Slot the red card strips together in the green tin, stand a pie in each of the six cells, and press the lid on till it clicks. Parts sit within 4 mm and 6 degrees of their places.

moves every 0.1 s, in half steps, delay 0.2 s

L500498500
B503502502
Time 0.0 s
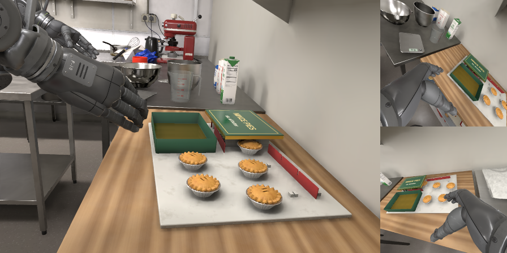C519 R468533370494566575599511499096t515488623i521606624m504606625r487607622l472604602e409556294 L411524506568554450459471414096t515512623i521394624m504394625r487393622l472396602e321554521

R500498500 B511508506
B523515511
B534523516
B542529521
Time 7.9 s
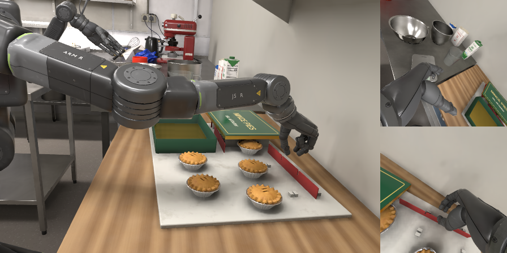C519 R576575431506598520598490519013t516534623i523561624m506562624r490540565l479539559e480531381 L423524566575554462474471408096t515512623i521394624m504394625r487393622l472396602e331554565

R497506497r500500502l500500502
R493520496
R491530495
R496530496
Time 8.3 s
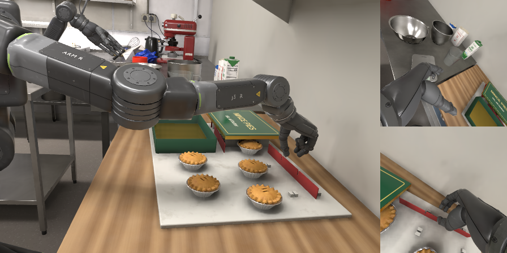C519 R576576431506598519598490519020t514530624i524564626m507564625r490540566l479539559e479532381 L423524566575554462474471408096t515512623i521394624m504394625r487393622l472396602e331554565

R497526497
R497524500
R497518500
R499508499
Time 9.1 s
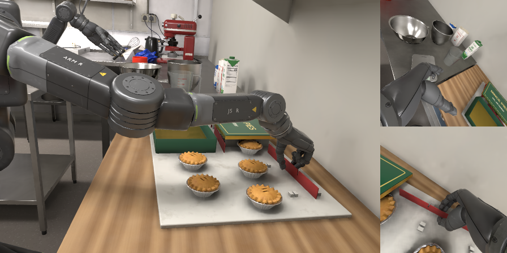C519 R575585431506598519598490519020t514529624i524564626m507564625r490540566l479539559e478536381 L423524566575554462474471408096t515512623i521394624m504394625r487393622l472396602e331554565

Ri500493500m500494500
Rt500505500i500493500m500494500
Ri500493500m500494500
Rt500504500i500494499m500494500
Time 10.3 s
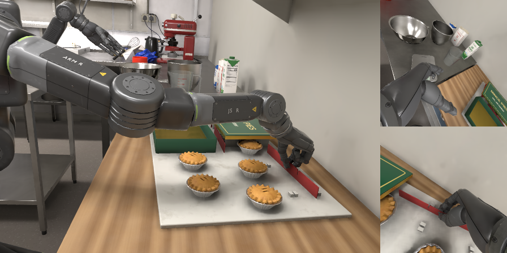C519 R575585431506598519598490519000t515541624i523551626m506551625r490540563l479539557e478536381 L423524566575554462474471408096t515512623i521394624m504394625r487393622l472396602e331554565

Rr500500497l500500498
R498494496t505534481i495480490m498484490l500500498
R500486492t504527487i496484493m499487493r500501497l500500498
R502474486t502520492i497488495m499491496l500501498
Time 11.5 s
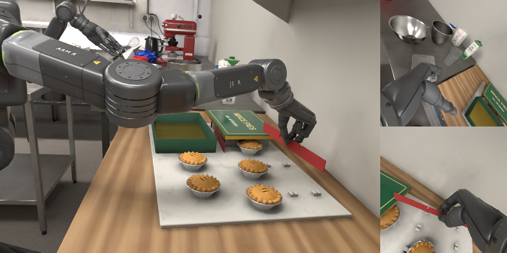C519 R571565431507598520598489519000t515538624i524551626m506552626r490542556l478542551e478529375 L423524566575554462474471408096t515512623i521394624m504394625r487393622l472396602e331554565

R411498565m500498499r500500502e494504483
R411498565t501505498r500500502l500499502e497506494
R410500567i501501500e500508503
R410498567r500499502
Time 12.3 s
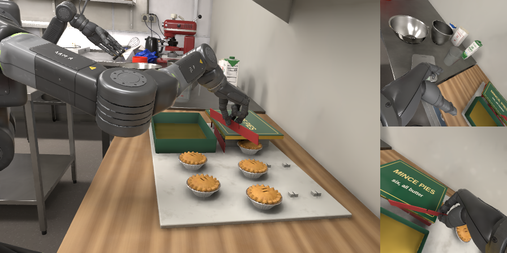C519 R535564458507598519598489519000t514537625i524548625m507553626r490541561l479540555e476532371 L423524566575554462474471408096t515512623i521394624m504394625r487393622l472396602e331554565

R412498564e509510546
R414498562m499497499e510510552
R415498561e509512559
R423504555e506514556
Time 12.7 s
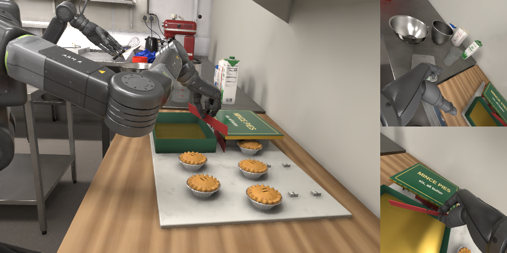C519 R516564472507598519598490519000t514537625i524548625m507553626r490541562l479540556e478535379 L423524566575554462474471408096t515512623i521394624m504394625r487393622l472396602e331554565

R440510545e502514548
R455516532e499516537
R467524521e496518526
R479520514e497512516
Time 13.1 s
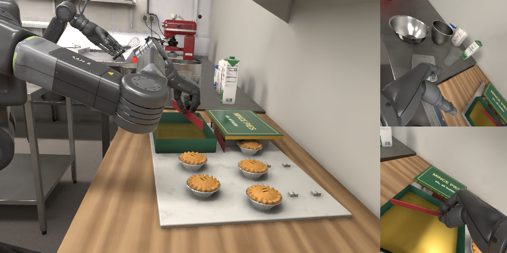C519 R503565482507598519598490519000t514537625i524548625m506552626r490541562l479540556e479537390 L422524567575553462474471408096t515512623i521394624m504394625r487393622l472396602e331554565

R492510503
R499502499
hold
hold
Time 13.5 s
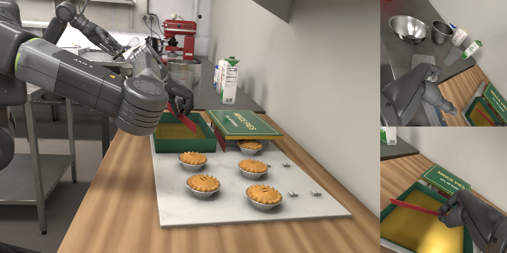C519 R498569486506598519598490519000t514537625i524548625m506552626r490541562l479540556e479540394 L422524566575553462474471408096t515512623i521394624m504394625r487393622l472396602e331554565

hold
hold
R501498496
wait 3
R501500499500510503500
R503502500499518507500
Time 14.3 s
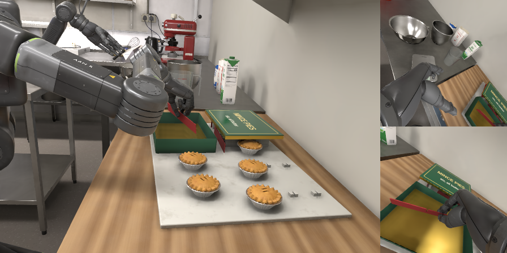C519 R498569485506598519598490519000t514537625i524548625m506552626r490541562l479540556e479540394 L422524566575553462474471408096t515512623i521394624m504394625r487393622l472396602e331554565

R503502500499520510500
R504500498499520510500
R504500498498520509500
R504502498498518509500
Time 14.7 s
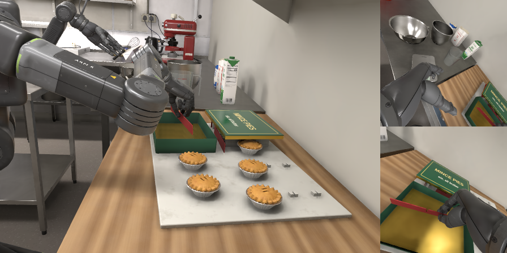C519 R498570485504598518599494509000t514537625i524548625m506552626r490541562l479540556e479541397 L422524566575553462474471408096t515512623i521394624m504394625r487393622l472396602e331554565

R503510500
R501516499
R500524497
R500526497
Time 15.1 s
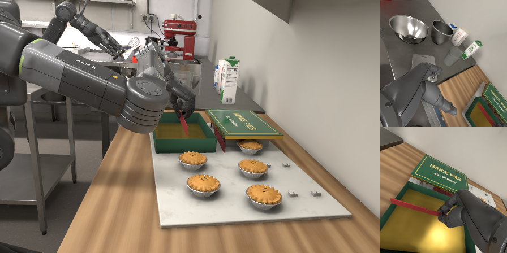C519 R499571486500599516600500498000t514537625i524548625m506552626r490541562l479540556e478541401 L422524567575553462474471408096t515512623i521394624m504394625r487393622l472396602e331554565

R500530497
R500528497
R500528497e497508494
R500526497e498506496
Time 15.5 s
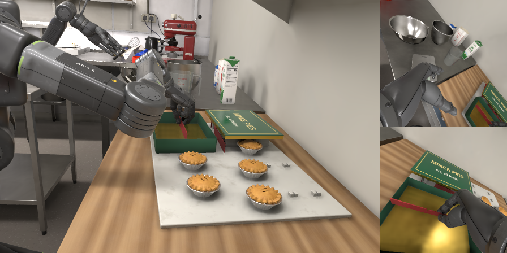C519 R499577486500599516600500498000t514537625i524548625m506552626r490541562l479540556e477544400 L422524566575553462474471408096t515512623i521394624m504394625r487393622l472396602e331554565

R500516497500502500500
R500506497
hold
hold
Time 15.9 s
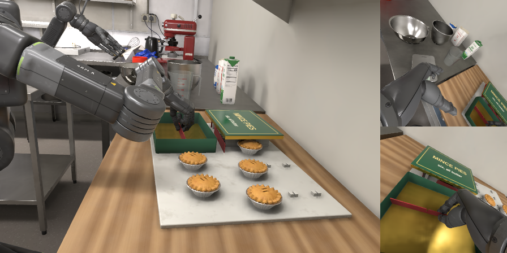C519 R499582486500599516600500497000t514537625i524548625m506552626r490541562l479540556e477546400 L422524566575553462474471408096t515512623i521394624m504394625r487393622l472396602e331554565

R500498497501498499500
hold
R500500497501498501500
hold
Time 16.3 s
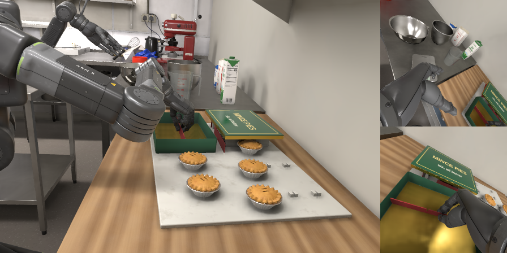C519 R499582486501599517600499498000t514537625i524548625m506552626r490541562l479540556e477546399 L422524567575553462474471408096t515512623i521394624m504394625r487393622l472396602e331554565

R501502499500500500500
R501506499
hold
Rt501504499m500498499
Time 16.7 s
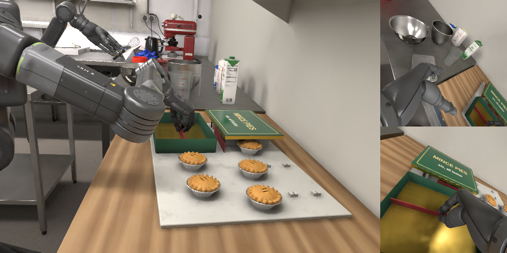C519 R499583486500599517600500498000t514537625i524548625m506552626r490541562l479540556e476546399 L422524566575553462474471408096t515512623i521394624m504394625r487393622l472396602e331554565

Rt500501500i500500501m500499500
Rt500499500i500501500m500501500
Rt500499500i500501500m500502500
Rt500498500i500502501m500502500
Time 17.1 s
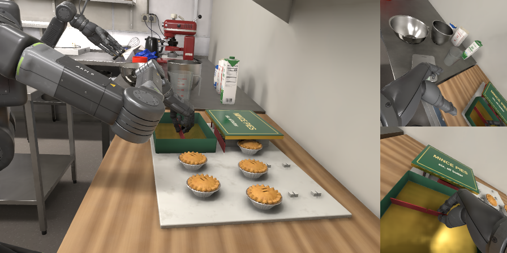C519 R499583486500599517600500498000t514536625i524549625m506552626r490541562l479540556e476546399 L422524566575553462474471408096t515512623i521394624m504394625r487393622l472396602e331554565

Rt500498500i500503501m500503500
Rt500495500i499507501m500506500r500500501l500500501
Rt501493500i500513501m500509500r500500502l500500502
Rt501496500i500511500l500499502
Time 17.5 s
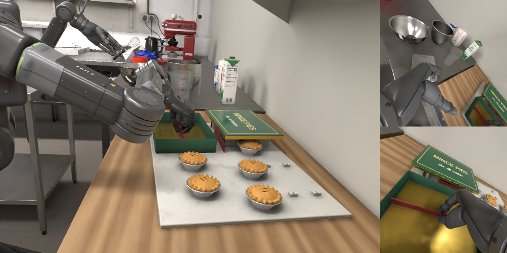C519 R499583486500599517600500498005t514534625i523551626m506555626r490541562l479540556e476546399 L422524566575553462474471408096t515512623i521394624m504394625r487393622l472396602e331554565

Rt501500500i501508499r500500502l500500502
Ri500503499r500500502l500500502
hold
Ri500500499r500500501
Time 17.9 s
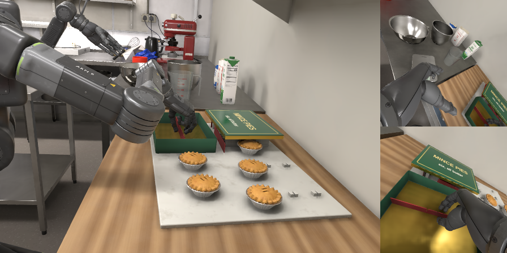C519 R499583486500599517600500498019t515529625i524563626m506563626r490541564l479539558e476546399 L422524566575553462474471408096t515512623i521394624m504394625r487393622l472396602e331554565

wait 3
R500476497
R500452497
R500434497
R499432499
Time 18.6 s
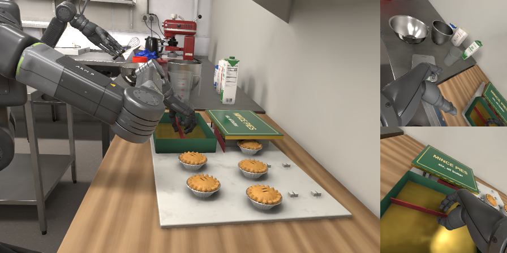C519 R499582486500599517600500498018t515530625i524563625m506564626r490541565l478539559e476546399 L422524566575553462474471408096t515512623i521394624m504394625r487393622l472396602e331554565

R499436499e512468508
R500448497
R500470497
hold
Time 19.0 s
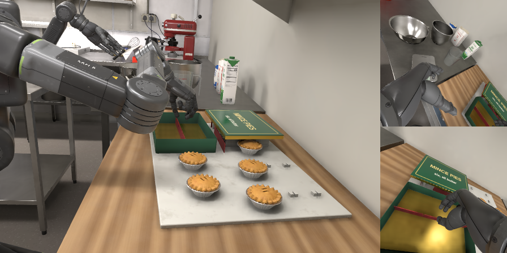C519 R499569486501599517600500498018t515530625i524563625m506564626r490541565l478539559e479540401 L422524567575553462474471408096t515512623i521394624m504394625r487393622l472396602e331554565

hold
R500498497
hold
R500498500 B500500499
R499498501500498500500 B500501497
R497498503500496500500 B501502494
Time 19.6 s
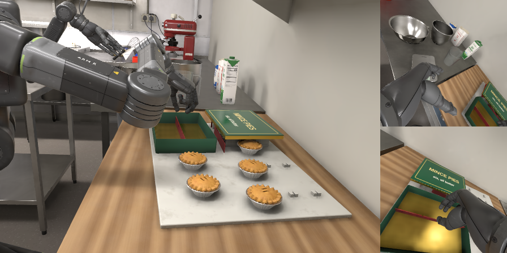C519 R499565486500599517600500498018t515530625i524563625m506564626r490541565l478539559e479538401 L422524566575553462474471408096t515512623i521394624m504394625r487393622l472396602e331554565

R496498507500496500500 B501503491
R495500512500496500500 B502504489
R494500513500494500500 B502504487
R494498513500494500500 B502505486
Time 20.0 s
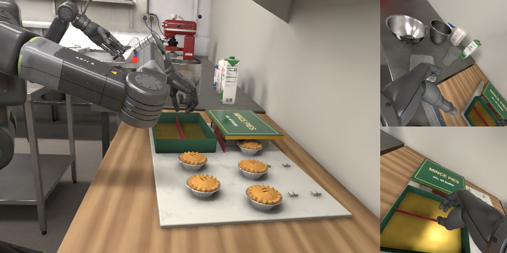C519 R499565486500599517600500498018t515530625i524563625m506564626r490541565l478539559e479538401 L425524566575553460472471409096t515512623i521394624m504394625r487393622l472396602e333554566

R494498516500494500500 B502506484
R490498517500492500500 B502506482
R490498520500492500500 B503506480
R491498519501492501500 B503507478
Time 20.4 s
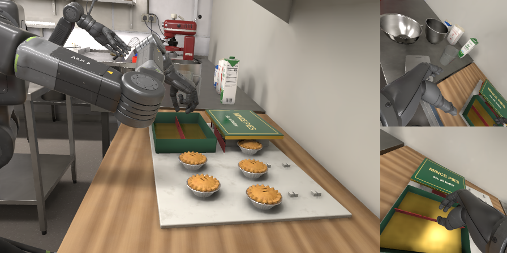C519 R499565486500599516600500498018t515530625i524563625m506564626r490541565l478539559e476538402 L430524566573553457468471410096t515512623i521394624m504394625r487393622l472396602e338554570

R490498520503492500500 B503507477
R490500523501490499500 B503508477
R487498523500490500500 B503508477
R488498522500490500500 B503508476
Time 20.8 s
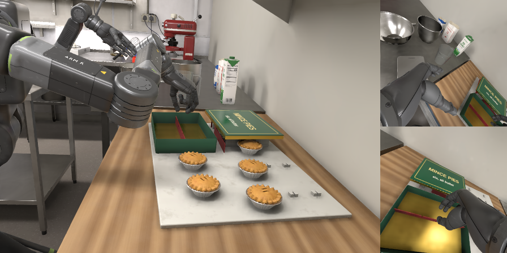C519 R499565485500599517600500498018t515530625i524563625m506564626r490541565l478539559e473538401 L437524565570553452462471412096t515512623i521394624m504394625r487393622l472396602e345554575

R487498523500490500500 B503507476
R488498522500490500500e504494514 B503508476
R490498523500490500500 B503508477
R490498523500490500500 B503507477
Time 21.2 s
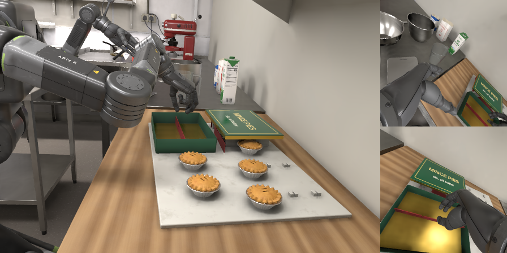C519 R499565485500599516600500498018t515530625i524563625m506564626r490541565l478539559e469539401 L445524564566553447456471415096t515512623i521394624m504394625r487393622l472396602e354554580

R488498522500492500500 B503507478
R490498517501492499500 B503507480
R491498516501492499500 B503506481
R491498516500492500500 B503505483
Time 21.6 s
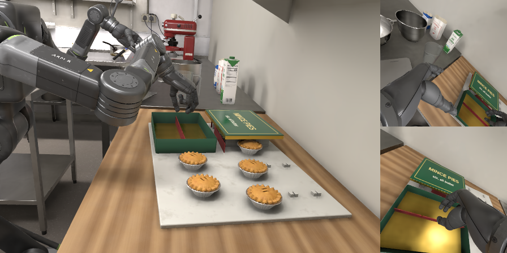C519 R499565485500599516600500498018t515530625i524563625m506564626r490541565l478539559e466538401 L453524562562553443450471418096t515512623i521394624m504394625r487393622l472396602e363554585

R492498515501494501500 B502505485
R492498512501496501500 B501505487
R493498510500496500500 B501504488
R493498507500496500500 B501503490
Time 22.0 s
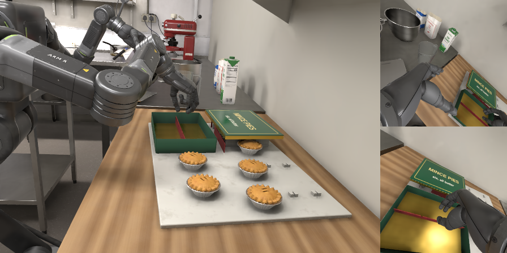C519 R499565485500599517600500498018t515530625i524563625m506564626r490541565l478539559e464538401 L458524560559554440446471421096t515512623i521394624m504394625r487393622l472396602e370554588

R496498504 B501502493
R499498501500498500500 B501502496
R497498500
hold
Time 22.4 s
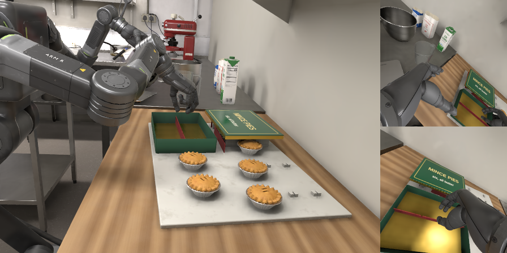C519 R499565485500599517600500498018t515530625i524563625m506564626r490541565l478539559e462538401 L461524559558553438444471422096t515512623i521394624m504394625r487393622l472396602e374554589

hold
hold
hold
R500498497
hold
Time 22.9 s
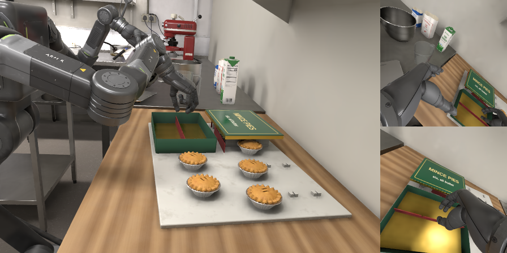C519 R499565485500599517600500498018t515530625i524563625m506564626r490541565l478539559e462538401 L461524560558553438444471422096t515512623i521394624m504394625r487393622l472396602e375554589

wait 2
Re492522509
R499498499e483550522
Re475564531
Re471564535
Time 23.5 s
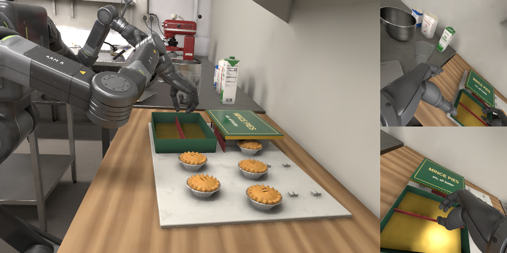C519 R499565485500599517600500498018t515530625i524563625m506564626r490541565l478539559e462540402 L461524560558553438444471422096t515512623i521394624m504394625r487393622l472396602e375554589

Re468562538
Re467558543
Re469546537
hold
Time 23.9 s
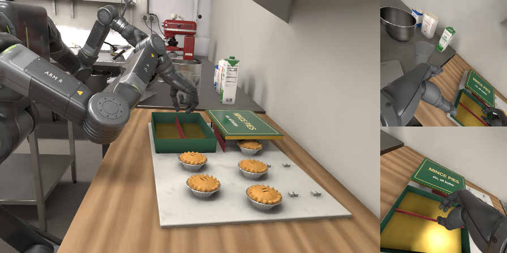C519 R499565485500599517600500498018t515530625i524563625m506564626r490541565l478539559e456553409 L461524560558553438444471422096t515512623i521394624m504394625r487393622l472396602e375554589

hold
hold
R522498485503498500500e510488477
R548498471507494501500e520474451
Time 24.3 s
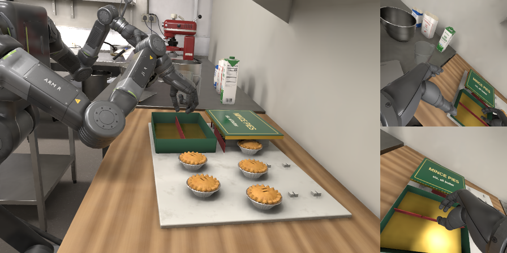C519 R499565485500599517600500498018t515530625i524563625m506564626r490541565l478539559e452559413 L461524560558553438444471422096t515512623i521394624m504394625r487393622l472396602e375554589

R574500454511492502500e516474441
R588500448516492501500e509482449
R595500443516490501500
R598500443514490499500
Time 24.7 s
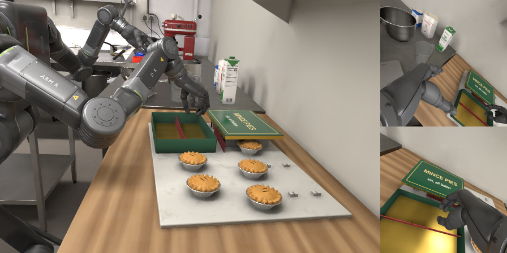C519 R510565479498598522600501502018t515530625i524563625m506564626r490541565l478539559e455555406 L461524560558553438444471422096t515512623i521394624m504394625r487393622l472396602e375554589

R598498443514490499500
R596500444516490501500
R598500443517490499500
R594500444516492501500
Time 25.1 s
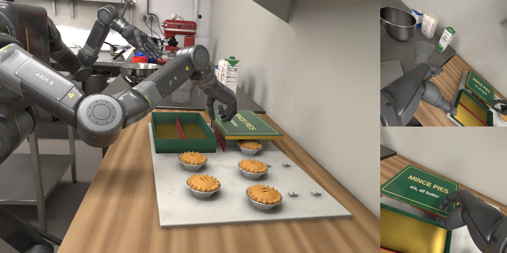C519 R531566468496595531599501510018t515530625i524563625m506564626r490541565l478539559e456551399 L461524560558553438444471422096t515512623i521394624m504394625r487393622l472396602e375554589

R581502452511492499500
R566502463510494498500
R551506471
R537506477
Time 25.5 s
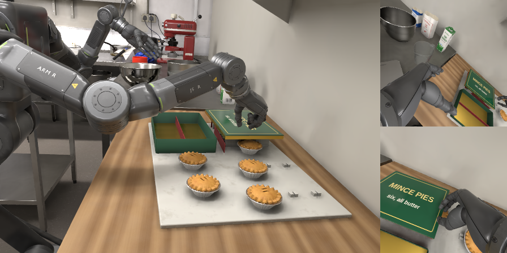C519 R549566458492591540599501517018t515530625i524563625m506564626r490541565l478539559e460544400 L461524560558554438444471422096t515512623i521394624m504394625r487393622l472396602e375554589

R519504488
R505500494
hold
R497498497500500500500
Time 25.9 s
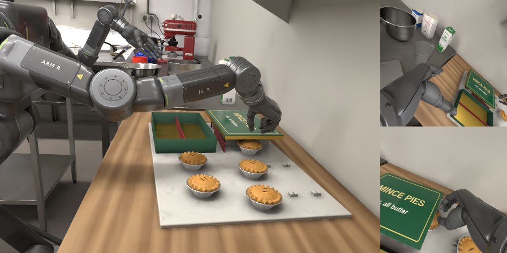C519 R556568454493591542599500517018t515530625i524563625m506564626r490541565l478539559e463538404 L461524560558553438444471422096t515512623i521394624m504394625r487393622l472396602e375554589

R499498499
Rt500496501i500507502m500496497
Rt499483502i498520503m499485485
Rt500469501i496533501m499482468
Rt500465498i493533497m500487459
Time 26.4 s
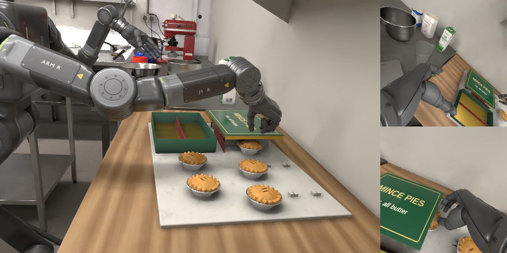C519 R556568454493591542599500517021t515528625i524568627m506561623r490541565l478539559e463537404 L461524560558553438444471422096t515512623i521394624m504394625r487393622l472396602e375554589

Rt500474496i494521495m501494469
Ri496509497m501499486
Rm501499494
Rm500501496
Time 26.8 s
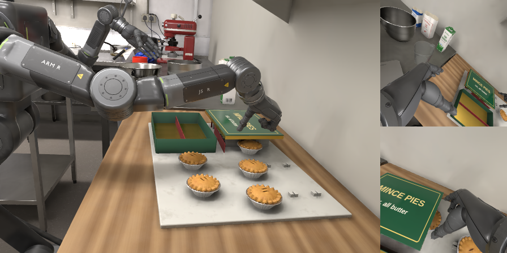C519 R556568454493591542599500517067t515491624i516602625m506543579r490541565l478539559e463537404 L461524560558553438444471422096t515512623i521394624m504394625r487393622l472396602e375554589

hold
Li499500500m500507500r500502500
Li497500500m500533494r500520501l501508504
Li495500500m501555473r501551487l503537506
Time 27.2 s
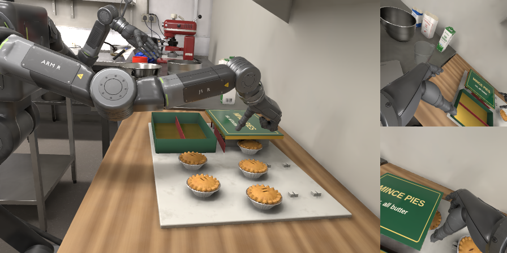C519 R556568454493591542599500517072t515488623i516605624m506544574r490541565l478539559e463537404 L461524560558553438444471422096t515512623i521394624m504394625r487393622l472396602e375554589

Li495500500m502549457r502561457l507561486
Lm502526462r502540448l506552460
Lm501508479r502514464l504525456
Lm500503492r501501488l500503472
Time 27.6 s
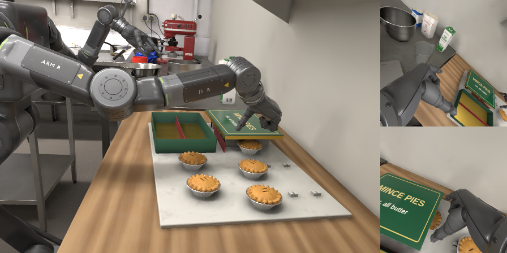C519 R556568454493591542599500517072t515488623i516605624m506544574r490541565l478539559e463537404 L461524560558553438444471422073t515512623i516395624m505453590r489456592l477450599e375554589

Lm500500495r500500498l500500492
Lr500499496l500499496
Lr500500498
L500498497r500500498
L505500494500504500500r500500499
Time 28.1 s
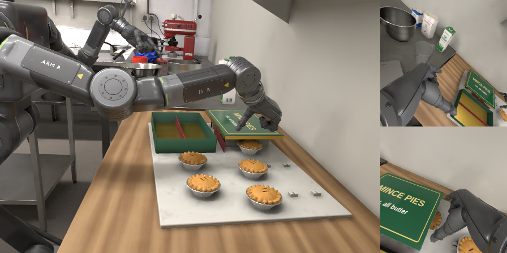C519 R556568454493591542599500517072t515488623i516605624m506544574r490541565l478539559e463537404 L461524560558553438444471422072t515512623i515395624m506457576r490460570l479462562e375554589

L514502491500508500500
L525504487500510500500e520502496
L535506483499514501500e529502494
L544510475499518501500e535502494
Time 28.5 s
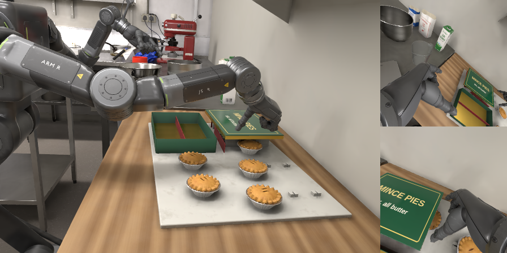C519 R556568454493591542599500517072t515488623i516605624m506544574r490541565l478539559e463537404 L463525559555554436441471424072t515512623i515395624m506456575r490460567l478461560e375554589

L552514469500522500500
L558516463503524500500
L565518459504528498500
L570520453506528500500e555488490
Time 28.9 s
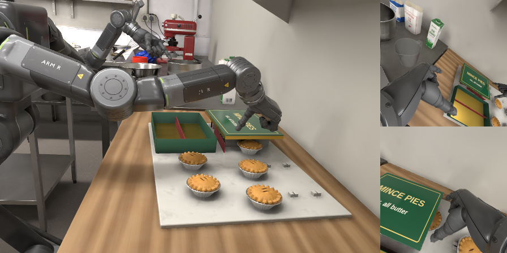C519 R556568454493591542599500517072t515488623i516605624m506544574r490541565l478539559e463537404 L473528553546554429432470433072t515512623i515395624m506456575r490460567l478461560e383554588

L573524450508530500500e555482490
L574526445510530498500e559478489
L575530441514530496500e562476486
R497498497 L574532443517528496500e563470484
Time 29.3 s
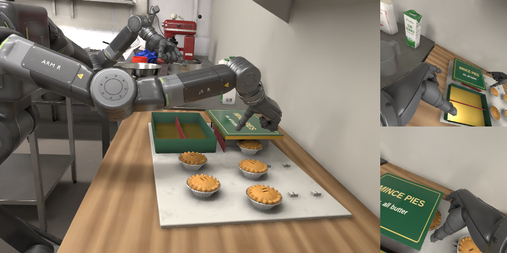C519 R556568454493591542599500517072t515488623i516605624m506544574r490541565l478539559e463537404 L486532545532557424420472446072t515512623i515395624m506456575r490460567l478461560e394552586

L572532447520526496500e560466484
L567532453522524496500e557462484
L562532459524524495500e554460485
L559532467527522494500e550456483
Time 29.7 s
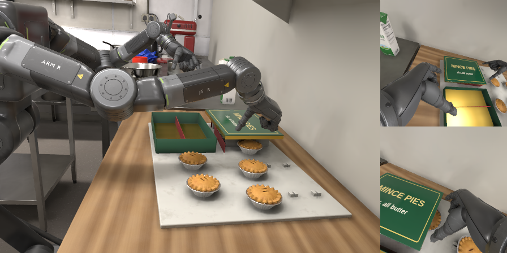C519 R556568454493591542599500517072t515488623i516605624m506544574r490541565l478539559e463537404 L503541532515566427409480463072t515512623i515395624m506456575r490460567l478461560e407546583

L554530479528518493500e545456484
L549524488528514493500e539456484
L542520495528512493500e535460486
L538516502525510493500e531462487
